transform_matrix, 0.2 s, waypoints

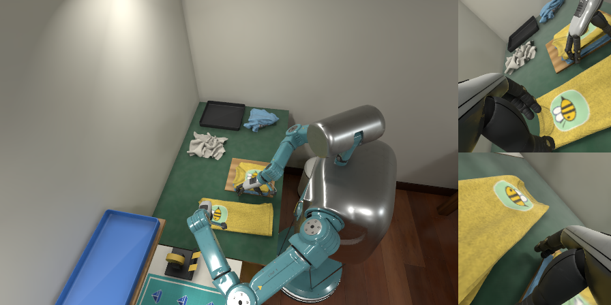R 394 -4 35, 0 0 -100, 94 35 0, 96, tips 15 -12 123, 22 106 124, 4 106 125. L 489 238 158, 0 0 -100, -50 87 0, 39, tips 15 -20 124, 21 -74 125, 4 -74 126. Base. Camera 164 594 1195, 30 -54 -78, -90 -43 -5
right matrix: -0.351 0.936 0.004 0.394 0.936 0.351 0.002 -0.004 0.001 0.005 -1.000 0.035; gripper: 0.096; thumb: 0.015 -0.012 0.123; index: 0.022 0.106 0.124; middle: 0.004 0.106 0.125
left matrix: -0.866 -0.499 -0.003 0.489 -0.499 0.866 0.002 0.238 0.001 0.003 -1.000 0.158; gripper: 0.039; thumb: 0.015 -0.020 0.124; index: 0.021 -0.074 0.125; middle: 0.004 -0.074 0.126
base: 0.000 0.000 0.000

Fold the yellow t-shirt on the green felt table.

right matrix: -0.351 0.936 0.004 0.395 0.936 0.351 0.002 -0.010 0.001 0.004 -1.000 0.035; thumb: 0.015 -0.012 0.124; index: 0.021 0.105 0.124
